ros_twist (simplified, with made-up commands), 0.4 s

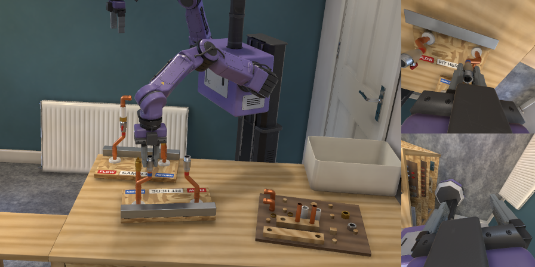R 418 -411 423, 0 0 -100, 0 -100 0, 94. L 600 432 183, 1 -1 -100, 97 -25 1, 23. Base. Camera 1100 1671 878, -44 -80 -41, -89 46 4

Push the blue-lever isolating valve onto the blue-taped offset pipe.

right_twist: {linear: {x: 0.000, y: 0.000, z: 0.000}, angular: {x: 0.00, y: 0.00, z: 0.00}}
right_gripper: {position: 0.094}
left_twist: {linear: {x: 0.000, y: -0.001, z: 0.031}, angular: {x: 0.00, y: 0.00, z: 0.00}}
left_gripper: {position: 0.000}
cmd_vel: {linear: {x: 0.000, y: 0.000}, angular: {z: 0.000}}
